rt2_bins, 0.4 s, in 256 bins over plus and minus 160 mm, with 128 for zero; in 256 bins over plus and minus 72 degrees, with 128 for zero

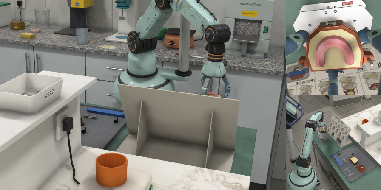R 404 429 167, 0 0 -100, 75 66 -1, 82, tips 0 -50 147, 43 24 147, -42 24 147. Base. Camera 1974 621 741, -90 -27 -35, -30 95 3

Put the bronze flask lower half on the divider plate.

0 128 128 98 128 128 128 134 128 128 128 128 128 128 128 128 128 128 128 128
